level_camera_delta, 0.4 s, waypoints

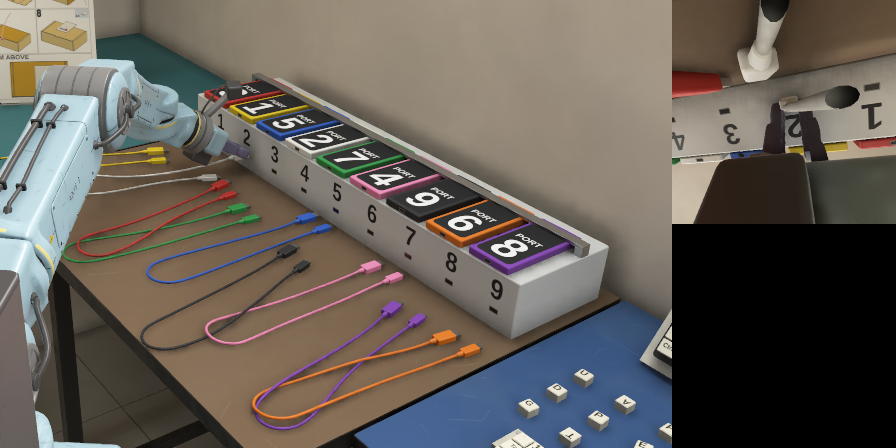R -125 640 1438, 67 53 51, -61 1 79, 14. Base. Camera 679, 3 47 88, 100 -6 0

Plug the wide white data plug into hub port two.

R498500498500500500515 B500500500
